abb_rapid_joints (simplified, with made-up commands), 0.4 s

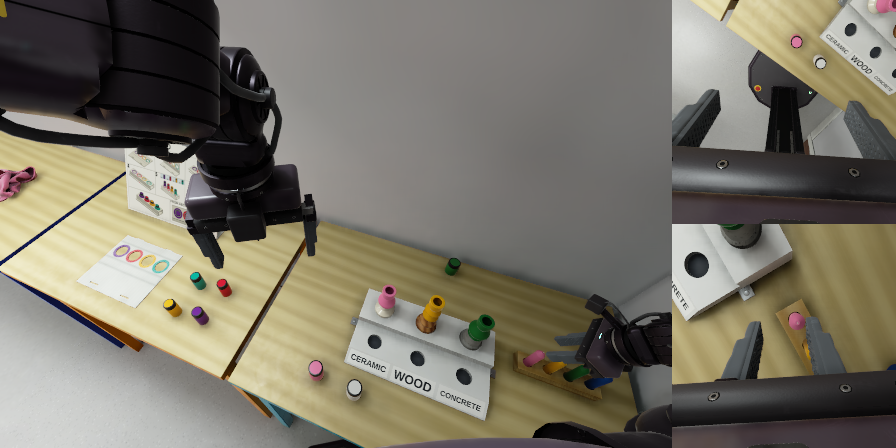R joints 32 106 -91 101 -13 17 56, 270 -532 989, 31 21 -93, 56 -83 0, 37. L joints 162 12 -131 119 -36 51 -164, 374 39 1337, 0 0 -100, 0 -100 0, 110. Torso joints 942. Base. Camera 131 -16 1651, 65 -11 -75, -16 -99 0
T_ROB_R: MoveAbsJ [31.9,106.2,-91.2,100.7,-12.7,17.2,56.1], v10, fine, tool0;
T_ROB_R: g_MoveTo 37.5;
T_ROB_L: MoveAbsJ [161.6,12.2,-131.4,119.0,-36.3,51.5,-164.0], v10, fine, tool0;
T_ROB_L: g_MoveTo 110.0;
Set_torso [942.3];
Set_base [0.0,0.0,0.0];

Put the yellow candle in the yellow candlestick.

T_ROB_R: MoveAbsJ [29.4,101.4,-95.8,87.6,-6.7,25.4,53.3], v200, fine, tool0;
T_ROB_L: MoveAbsJ [161.6,12.2,-131.5,119.1,-36.3,51.4,-164.1], v10, fine, tool0;
Set_base [0.1,0.0,0.0];
